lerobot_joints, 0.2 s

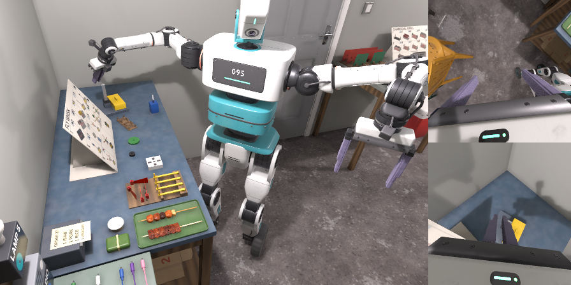R joints 95 136 -96 102 -127 74 69, 57 -804 199, -8 -58 -81, -99 14 0, 14. L joints 6 109 6 104 111 -97 16, 351 472 325, 0 0 -100, 0 -100 0, 128. Torso joints 394. Base. Camera 1078 310 871, -74 -31 -60, -42 91 5
{"right_j1.pos": 95.1, "right_j2.pos": 136.2, "right_j3.pos": -95.7, "right_j4.pos": 101.8, "right_j5.pos": -127.0, "right_j6.pos": 74.0, "right_j7.pos": 68.9, "right_grip.pos": 11, "left_j1.pos": 5.9, "left_j2.pos": 108.9, "left_j3.pos": 5.9, "left_j4.pos": 104.3, "left_j5.pos": 111.3, "left_j6.pos": -96.5, "left_j7.pos": 15.6, "left_grip.pos": 100, "t1.pos": 393.8, "forward.pos": 0.0, "left.pos": 0.0, "turn_left.pos": 0.0}

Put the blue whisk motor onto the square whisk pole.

{"right_j1.pos": 95.1, "right_j2.pos": 138.3, "right_j3.pos": -94.6, "right_j4.pos": 100.5, "right_j5.pos": -118.0, "right_j6.pos": 64.9, "right_j7.pos": 46.9, "right_grip.pos": 11, "left_j1.pos": 5.9, "left_j2.pos": 108.9, "left_j3.pos": 6.0, "left_j4.pos": 104.3, "left_j5.pos": 111.4, "left_j6.pos": -96.5, "left_j7.pos": 15.6, "left_grip.pos": 100, "t1.pos": 393.4, "forward.pos": 0.0, "left.pos": 0.0, "turn_left.pos": 0.0}
